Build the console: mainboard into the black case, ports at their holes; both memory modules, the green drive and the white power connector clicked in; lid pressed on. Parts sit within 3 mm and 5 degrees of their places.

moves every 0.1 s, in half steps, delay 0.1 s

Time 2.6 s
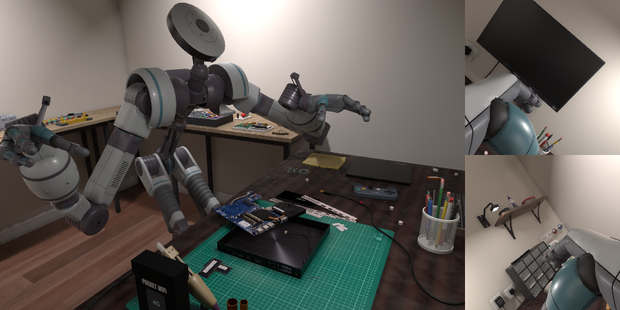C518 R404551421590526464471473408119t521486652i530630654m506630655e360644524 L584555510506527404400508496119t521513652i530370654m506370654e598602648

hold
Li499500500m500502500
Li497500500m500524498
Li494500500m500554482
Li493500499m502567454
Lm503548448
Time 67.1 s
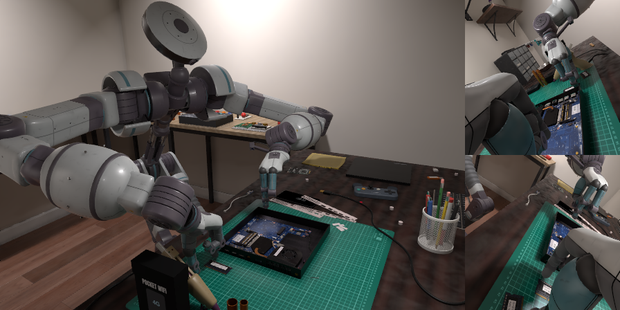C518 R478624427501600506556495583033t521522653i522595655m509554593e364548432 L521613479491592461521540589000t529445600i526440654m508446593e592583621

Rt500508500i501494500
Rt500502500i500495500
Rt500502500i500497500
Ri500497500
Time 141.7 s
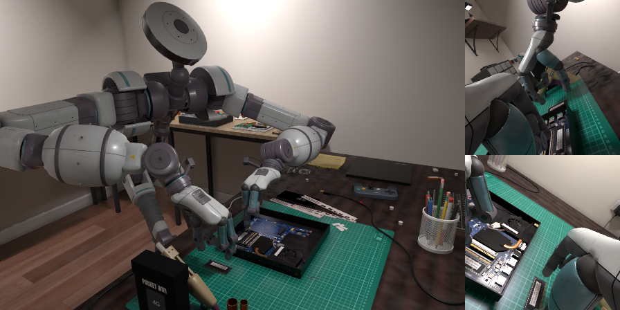C518 R485619428503600501584498446039t521517653i522598654m509555593e345547438 L508617461483589458533545583000t529446600i526440654m508446593e589591599

R520516502501500502500 L554480564506484498500i500499500e517466576
R510518503 L555480566506484498500
R501518502 L550482563506486498500
R500512500 L532486541506490498500
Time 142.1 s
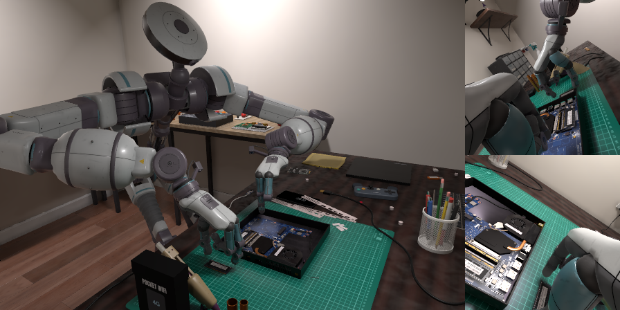C518 R488622429502600502584499445039t521517653i522598654m509555593e350548436 L519614475489591460524541588000t529446600i526441653m508446593e592585615

L512494516
hold
hold
hold
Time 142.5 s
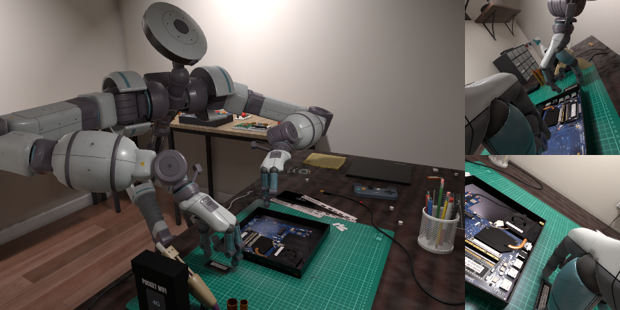C518 R488623429502600502584499445039t521517653i522598654m509555593e351549436 L522612478491592462522539589000t529446600i526441653m508446593e593583620

R498502501
R498506501
R498510501498500501500
R501512502
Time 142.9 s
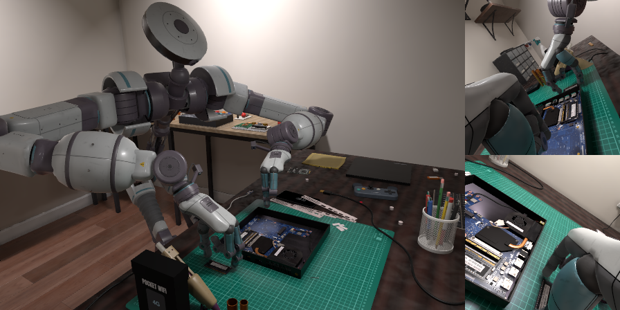C518 R488624429502600502584499445039t521517653i522598654m509555593e350549436 L522612478491592462522539589000t529446600i526441653m508446593e593583620

R501512502
R500512500e504498499
R500500500
Rt501500500
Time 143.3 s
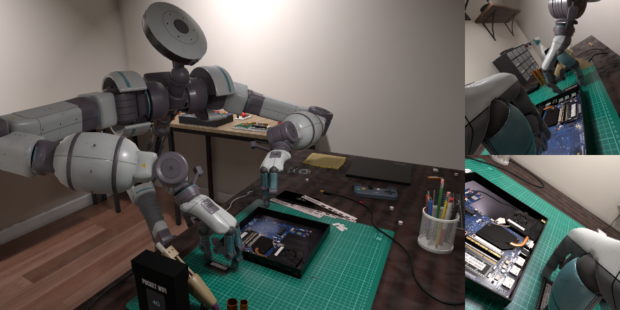C518 R488625429501600502584500446039t521517653i522598654m509555593e351549436 L522612478491592462522539589000t529446600i526441653m508446593e593583620

hold
hold
hold
hold
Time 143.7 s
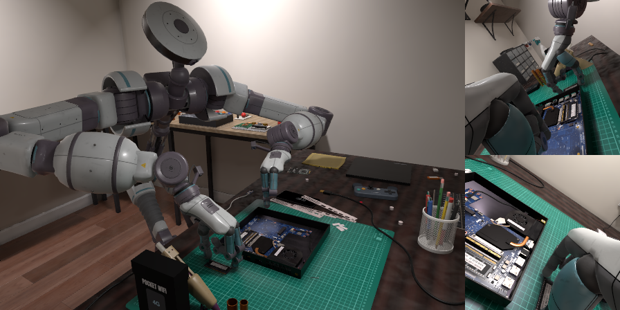C518 R488625429502600502584499445039t521517653i522598654m509555593e351549436 L522612478491592462522539589000t529446600i526441653m508446593e592583620

Rt500504500i500497500
Rt500507500i500493500
Rt500510500i501490500
Rt500511500i501489500
Rt500510500i501490500
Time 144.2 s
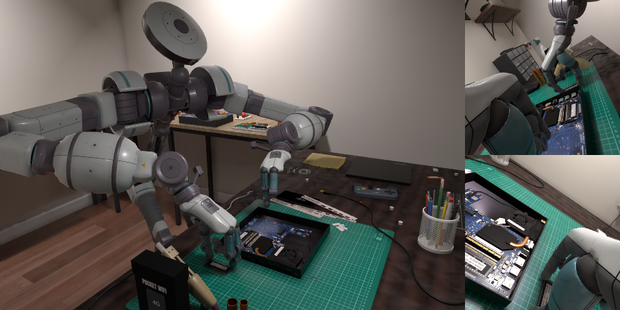C518 R488625429502600502584499445028t521524653i522590654m509555593e351549436 L522612478491592462522539589000t529446600i526441653m508446593e592582620

Rt500501500i500501500
Rt500502499i500498499m500500499
Rt501507498i501493498m500499496
Rt501511497i501488497
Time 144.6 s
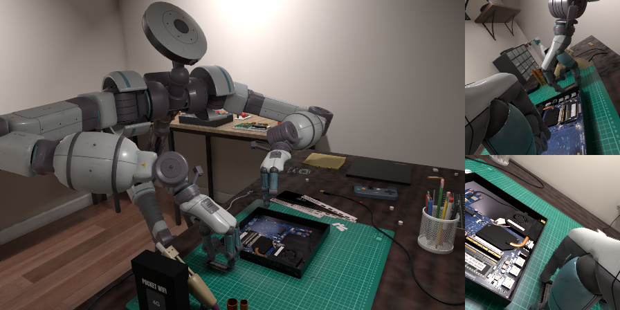C518 R488625429502600501584499445023t521528653i523587654m509555593e351549436 L522612478491592462522539589000t529446600i526441653m508446593e592582620

Ri501489498m500500496
Rm500500496
R499502498m500500496
Rm500500496
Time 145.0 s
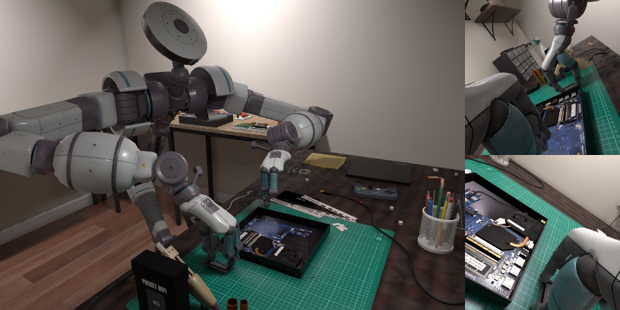C518 R488625429502600501584499445022t522528653i522586654m509554587e351549436 L522612478491592462522539589000t529446600i526441653m508446593e592582620

R500502500501500502500m500500496
hold
Rm500500496
hold
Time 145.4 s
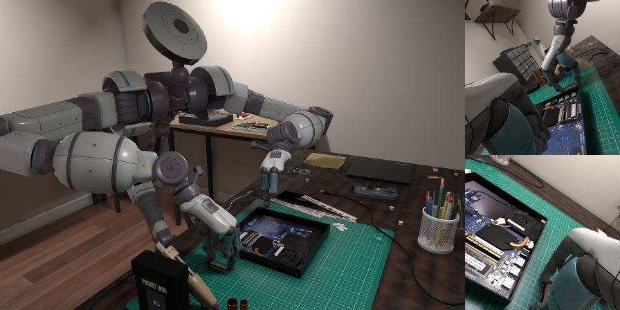C518 R488625429502600502584500446022t522528653i522586654m509554583e351549436 L522612478491592462522539589000t529446600i526441653m508446593e592582620

hold
Rm500501498
R500500500
hold
R500502500
hold
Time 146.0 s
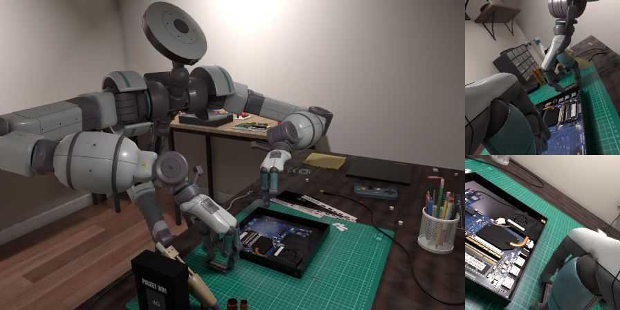C518 R488625429501600502584500445022t522528653i522587654m509555579e351549436 L522612478491592462522539589000t529446600i526441653m508446593e592582620

hold
hold
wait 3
R500492500
R500480500
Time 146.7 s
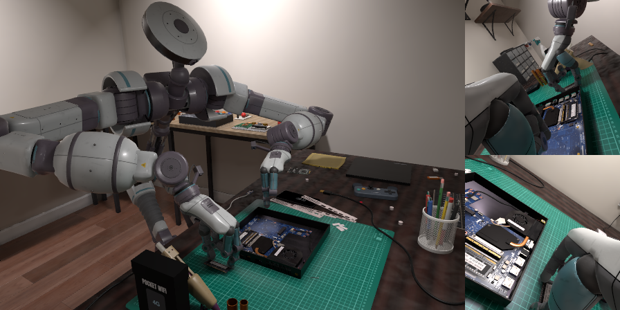C518 R488625429501600502584500445022t522528653i522587654m509555579e351549436 L522612478491592462522539589000t529446600i526441653m508446593e592582620

R502462499
R500450500500498500500
R502452503500492500500
R505462509500484500500
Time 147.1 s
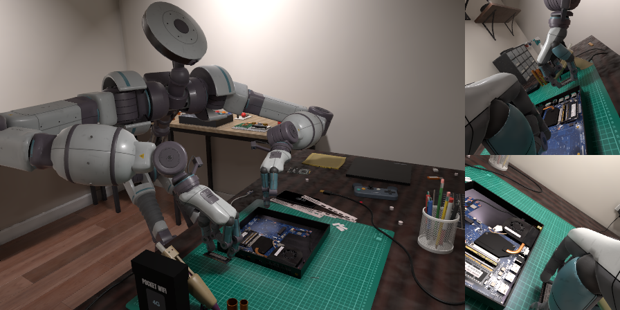C518 R488617429501600502584500446022t522528653i522587654m509555579e350547436 L522612478491592462522539589000t529446600i526441653m508446593e592582620

R508480517500474500500
R509492518500466500500e500490500
R511500520502462499500e504492499
R511500520502462499500e506492498
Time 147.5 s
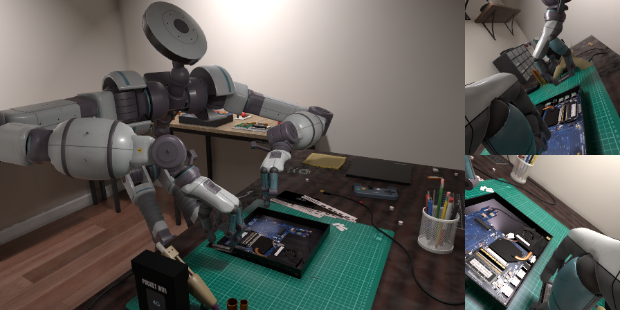C518 R489613432501600502593500463022t522528653i522587654m509555579e350545436 L522612478491592462522539589000t529446600i526441653m508446593e592582620

R510500523503462500500
R512498521501462502500
R512498521500462500500
R512500521500462500500
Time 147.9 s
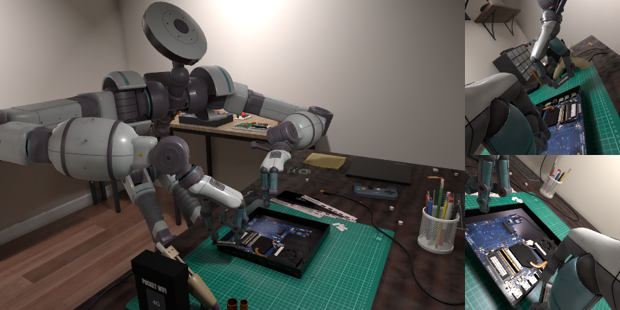C518 R491613437500600503599500489022t522528653i522587654m509555579e352544436 L522612478491592462522539589000t529446600i526441653m508446593e592583620

R511500520502462499500
R511498520503462500500
R509500521501462502500e524500491
R512500521500462500500e528500490
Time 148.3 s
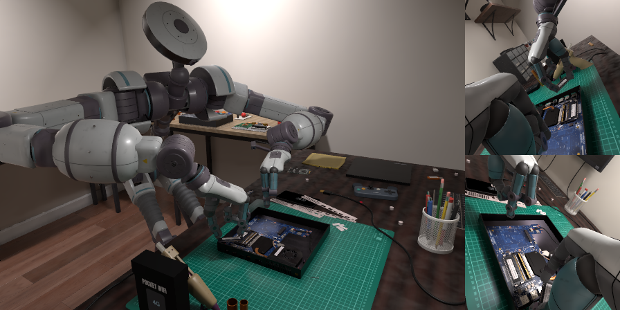C518 R493613441500600503599500516022t522528653i522587654m509555579e356545434 L522612478491592462522539589000t529446600i526441653m508446593e592582620

R512500521500462500500e528504490
R512500521501462502500e533508489
R512498521501462502500e533508489
R510500523501464502500e535508490
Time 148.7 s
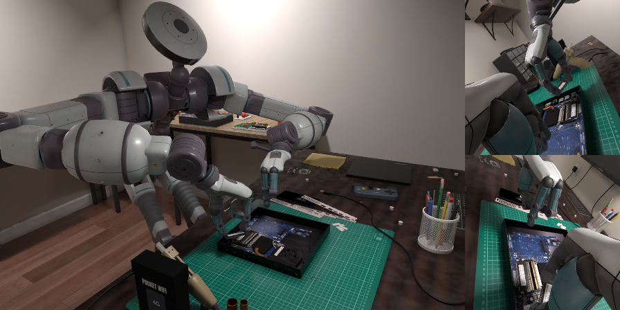C518 R496613445499600503591500541022t522528653i522587654m509555579e362546432 L522612478491592462522539589000t529446600i526441653m508446593e592582620

R510500523501464502500e538510490
R511498520500462500500e537508491
R512500521500462500500e544508491
R512502521501462502500e544508491
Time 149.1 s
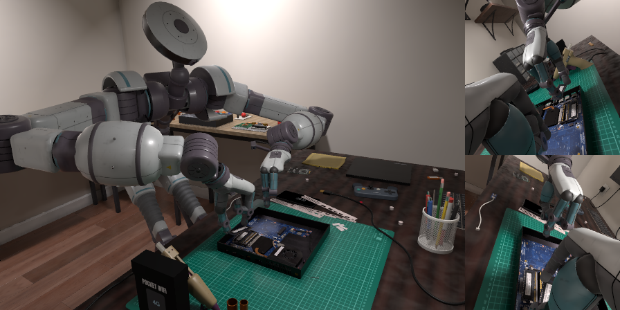C518 R498613450498600503577500564022t522528653i522587654m509555579e369547430 L522612478491592462522539589000t529446600i526441653m508446593e592582620

R512502521501462502500e547508491
R511502520501464502500e541508493
R509512518501474502500e532508495
R508520514500486500500
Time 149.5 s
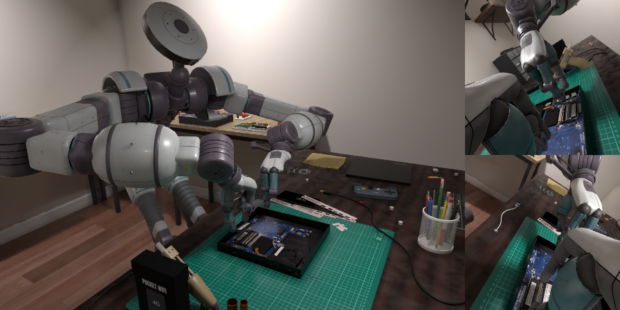C518 R500613454497600503559500581022t522528653i522587654m509555579e378549429 L522612478491592462522539589000t529446600i526441653m508446593e592583620

R506530511500494500500
R506530511
R503522508
hold
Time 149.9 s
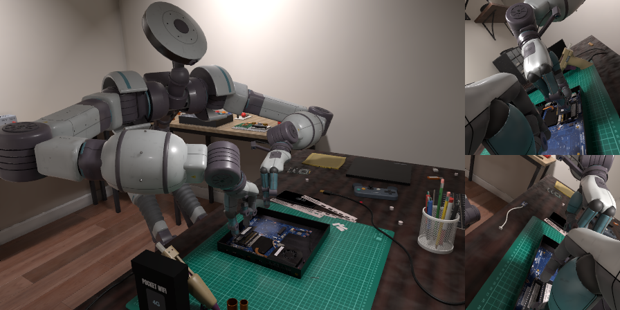C518 R501619456497600503555499584022t522528653i522587654m509555579e381552428 L522612478491592462522539589000t529446600i526441653m508446593e592582620

hold
hold
hold
R497504502500506500500
R494508505500510500500
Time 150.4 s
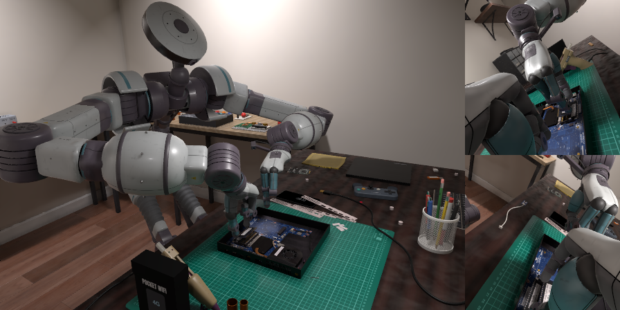C518 R501619456497600503555499583022t522528653i522587654m509555579e381552428 L522612478491592462522539589000t529446600i526441653m508446593e592582620

R494506505500508500500
hold
hold
hold
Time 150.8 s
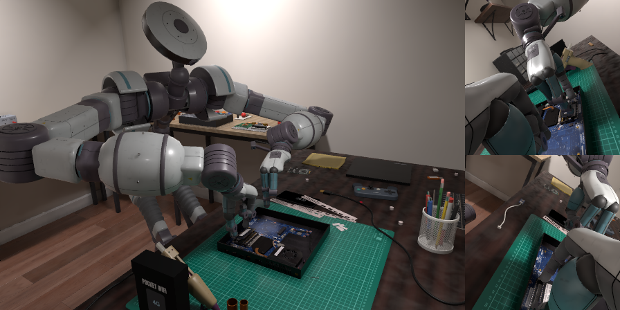C518 R500620457497600503559500581022t522528653i522587654m509555579e379552429 L522612478491592462522539589000t529446600i526441653m508446593e592582620

R500502500
R500506500
R500508500
R500508500
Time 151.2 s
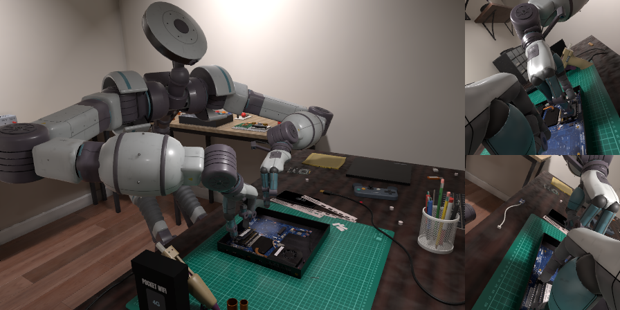C518 R500620457497600503559499581022t522528653i522587654m509555579e379553429 L522612478491592462522539589000t529446600i526441653m508446593e592582620

R500506500
hold
R500498500
hold
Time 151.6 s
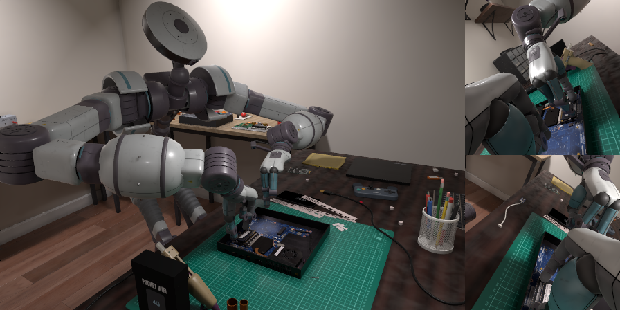C518 R500622457497600503559499581022t522528653i522586654m509555579e379553429 L522612478491592462522539589000t529446600i526441653m508446593e592582620

hold
hold
hold
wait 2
R500498500
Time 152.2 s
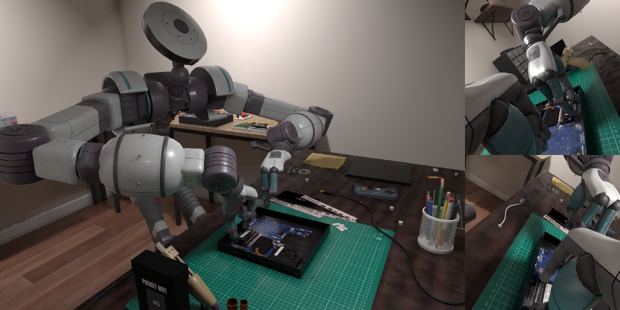C518 R500621457497600503559499581022t522528653i522586654m509555579e379553429 L522612478491592462522539589000t529446600i526441653m508446593e592582620

hold
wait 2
Rm500501500
Rt500507499i501493498m500500503
Rt500500501i500501500m500498508
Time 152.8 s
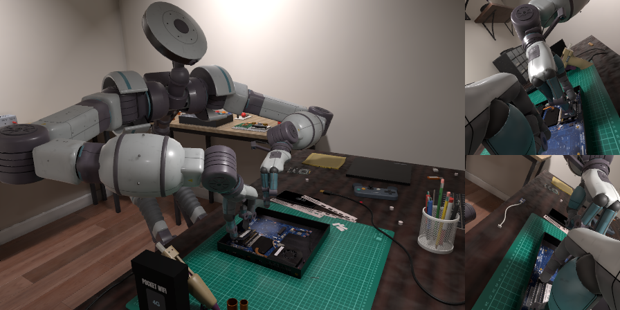C518 R500621457497600503559500581023t522528653i522586654m509556579e379553429 L522612478491592462522539589000t529446600i526441653m508446593e592582620

Rt500495500i499506500m500499509
Rt500495500i499507500m500500508
Rt499494500m500501507
Rt500497500i500502500
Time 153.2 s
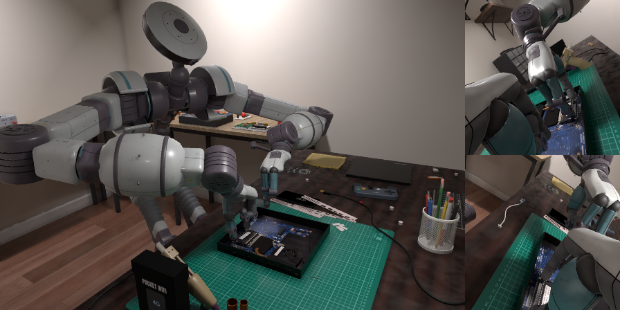C518 R500621457497600503559500581029t521524653i522592654m509554589e379553429 L522612478491592462522539589000t529446600i526441653m508446593e592582620

Rt500499500
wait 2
R500492500
R500482500
R500470500
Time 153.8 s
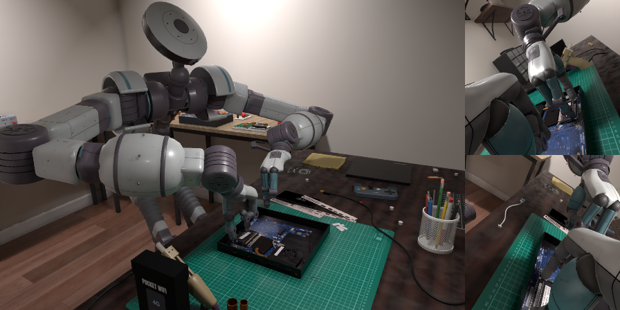C518 R500621457497600503559500581032t521522653i522593654m509555593e379553429 L522612478491592462522539589000t529446600i526441653m508446593e592582620

R500466500
R498464491500504500500
R494466479502506499500
R484478454503514495500e464492506
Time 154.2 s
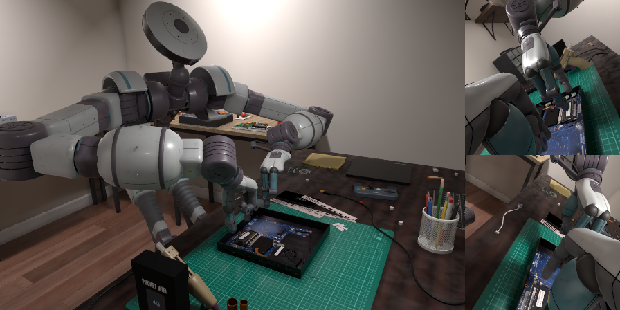C518 R500614456497600503560500580032t521522653i522593654m509555593e379551429 L522612478491592462522539589000t529446600i526441653m508446593e592582620

R476492432505522491500e442500511
R472500417506526488500e439508513
R476502422506524488500e442512513
R486502450504516492500
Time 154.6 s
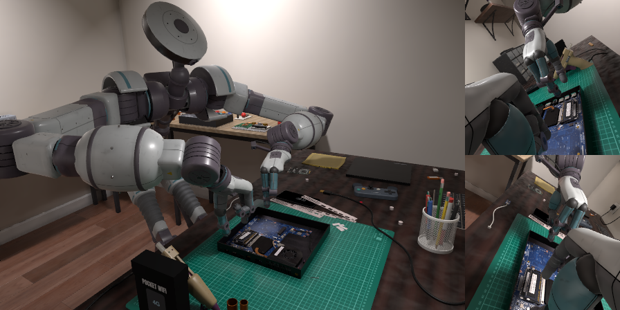C518 R496611445503600506569494572031t521522653i522593654m509555593e369551430 L522612478491592462522539589000t529446600i526441653m508446593e592582620

R494502479
Rt500501500
hold
hold
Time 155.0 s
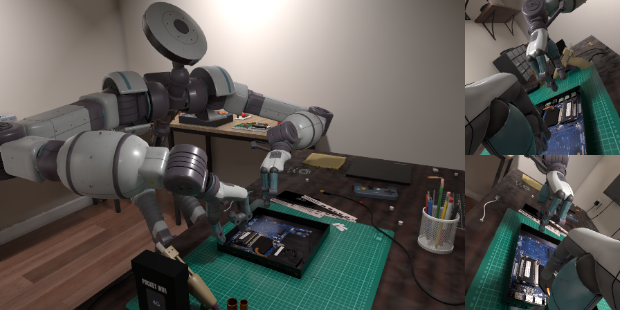C518 R495611438507599507574490567031t521522653i522593654m509555593e365552432 L522612478491592462522539589000t529446600i526441653m508446593e593583620

R493496478500508497500 L483506478498506501500
R485492453502514496500 L467510455496510501500
R479490435503518495500 L455514441494514502500
R480492439503518495500 L454514442494514502500
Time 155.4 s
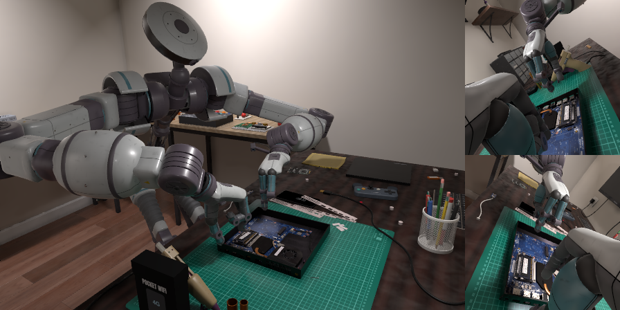C518 R494610434509599507577489563031t521523653i522593654m509555593e362552432 L519613474489591461525541588000t529446600i526441653m508446593e592585615

R487494462e481494505 L458514444492514503500e490516439
R494498487 L459514446492514503500
L460514447494512502500
L461516452494510502500
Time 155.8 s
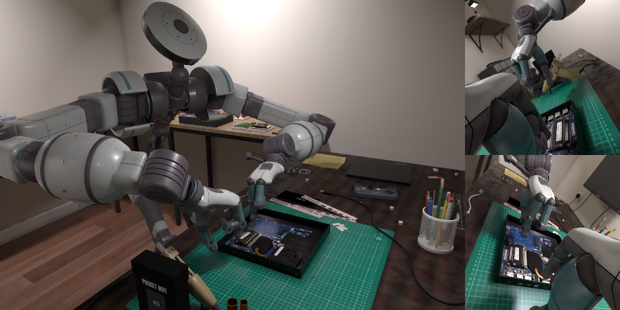C518 R491609426512599508581486556031t521523653i522593654m509555593e359552433 L510616463484589458532545583000t529446600i526441653m508446593e590588603

L469520461496506501500
L479524473
L490516487
L496506495
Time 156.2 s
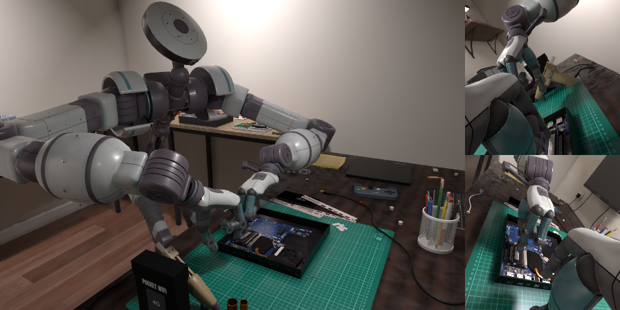C518 R491610426511599508581486557031t521523653i522593654m509555593e359552433 L504620454481588457536547581000t529446600i526441653m508446593e587593594

L502498499500500500500
hold
L500500500
L500504500
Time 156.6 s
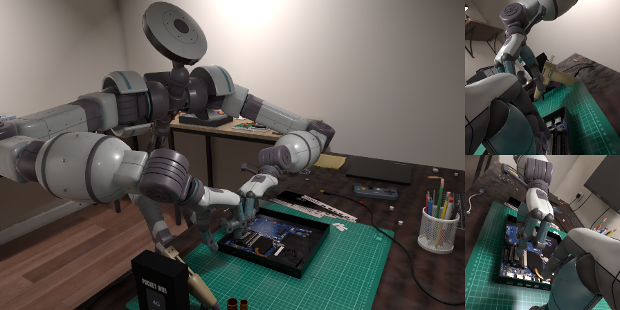C518 R491609426512599508581486557031t521523653i522593654m509555593e359552433 L503620454481588457536547581000t529446600i526441653m508446593e587593593

L500510500
L500514500
L500516500
L500514500
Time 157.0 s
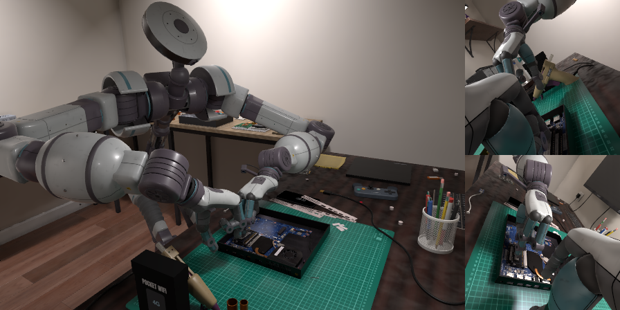C518 R491609426512599508581486557031t521523653i522593654m509555593e359552433 L503622454481588457536547581000t529446600i526441653m508446593e586594593

L501518502i499498501
hold
R500502497
Li500501500
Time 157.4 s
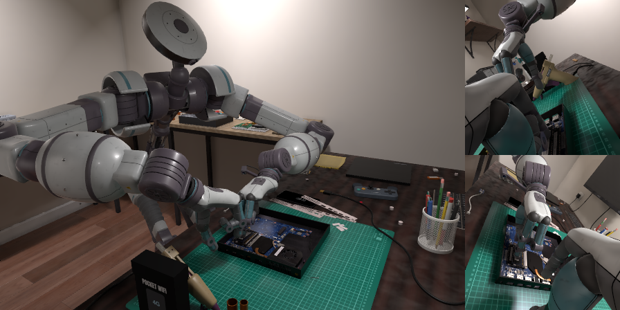C518 R491609426512599508581486557031t521523653i522593654m509555593e359552433 L503623454481588456536548580000t529446600i526439654m508446593e586595594

hold
Li500502499
hold
hold
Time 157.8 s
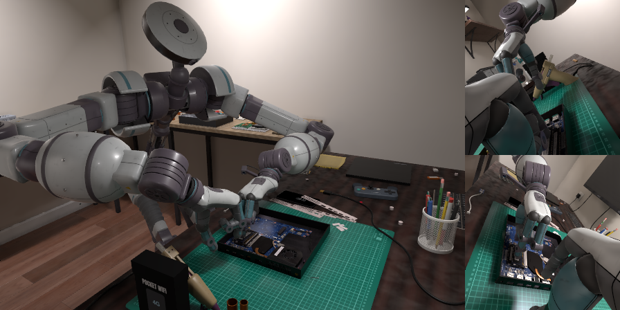C518 R491609426512599508581486557031t521523653i522593654m509555593e359552433 L503622454480588456536548580000t529445600i525438654m508446593e586595594

Li501504499
hold
Li501505499
hold
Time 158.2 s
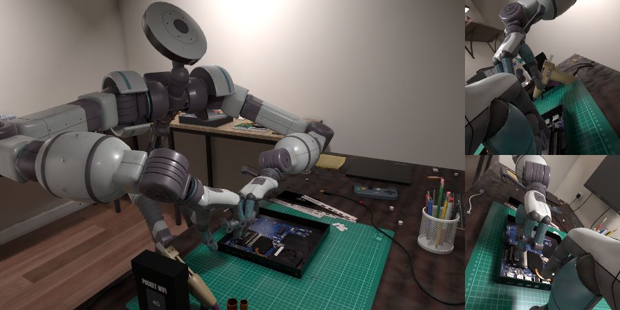C518 R491609426512599508581486557031t521523653i522593654m509555593e359552433 L503622454480588456536548580000t529445600i526438654m508446593e586595594

L500518497i500505498
L500520497
L502524499i501506498
hold
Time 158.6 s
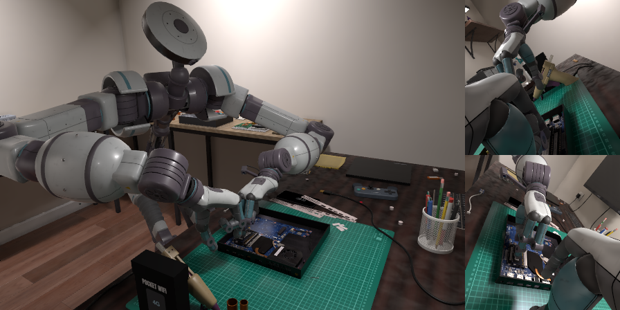C518 R491609426512599508581486557031t521523653i522593654m509555593e359552433 L503622454480588456536548580000t529445600i526439654m508446593e586595594

hold
L502524499
Li501507498
L502526499i501508497
hold
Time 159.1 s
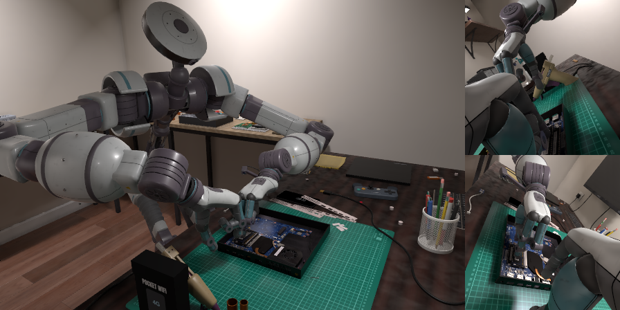C518 R491609426512599508581486557031t521523653i522593654m509555593e359552433 L503623454480587456536548580000t529445600i525438654m508446593e586595595

Li501507498
hold
Li501507498
Li501509497
hold
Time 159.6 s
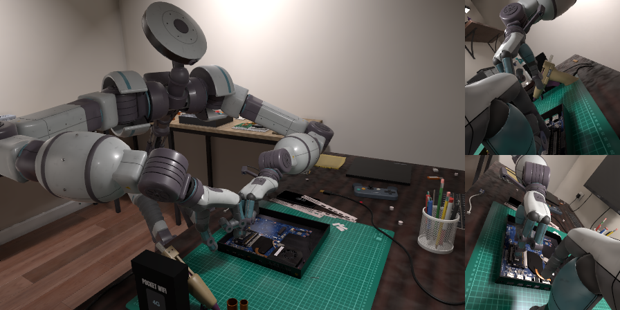C518 R491609426512599508581486557031t521523653i522593654m509555593e359552433 L503623454480587456536549580000t529446600i525438654m508446593e586595595

L502504499502500499500i502510497
L502506499
L499508496i502509497
L494506492497504502500
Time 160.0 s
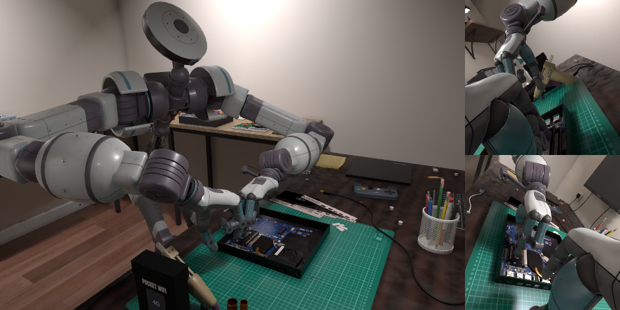C518 R491610426512599508581486557031t521523653i522593654m509555593e359552433 L503622454480587456536549580000t529446600i527442653m508446593e586595595

L489506483491508505500i500506498
L486508476485510507500
L484510474487508506500i500504499
L485510478
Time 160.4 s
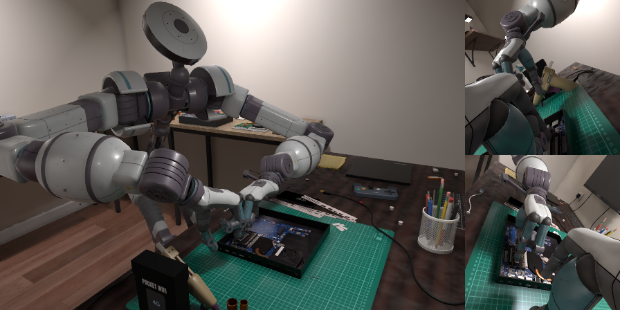C518 R491609426512599508581486557031t521523653i522593654m509555593e359552433 L501622451475583451538555574000t529447600i526444652m508446593e586596593

L488512484497502502500i500502499
Li499498501
Li499496502
Li499496502
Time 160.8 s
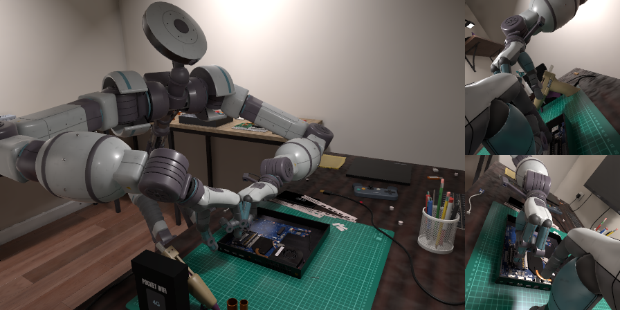C518 R491609426512599508581486557031t521523653i522593654m509555593e359552433 L499622449473582449538558572000t529446600i527446651m508446593e585597591

Li499497501
L498512494i499497501
Li499497501
Li499496501
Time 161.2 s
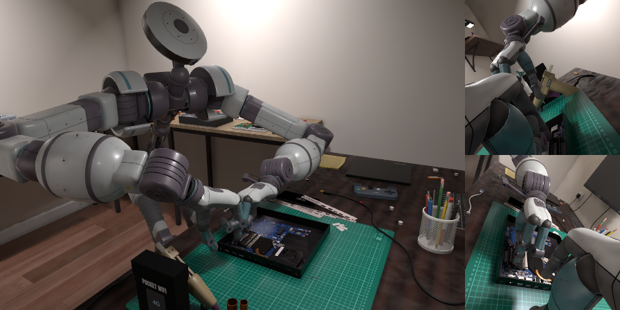C518 R491609426512599508581486557031t521523653i522593654m509555593e359552433 L499622449473582449538558572000t529447600i526444652m508446593e585597591

Li499495502
L499510496
L500508497i498495502
L502506499
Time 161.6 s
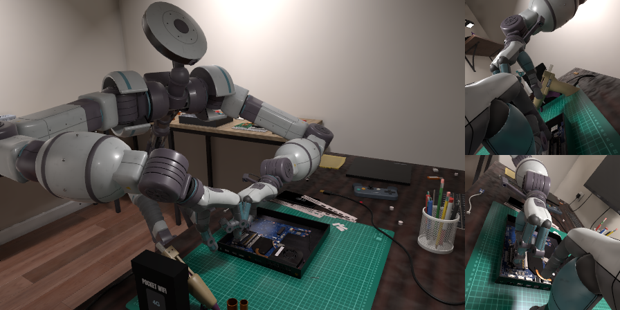C518 R491609426512599508581486557031t521523653i522593654m509555593e359552433 L499622449473582449538558572000t529446600i526443653m508446593e585597591

L503504500
Li499496501
L502502499i499496501
L503502500
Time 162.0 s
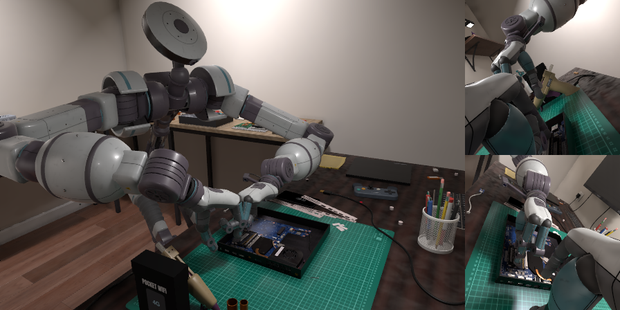C518 R491609426512599508581486557031t521523653i522593654m509555593e359552433 L500622449473582449538558572000t529446600i526440654m508446593e585596592

hold
L501502502
L501502502
hold
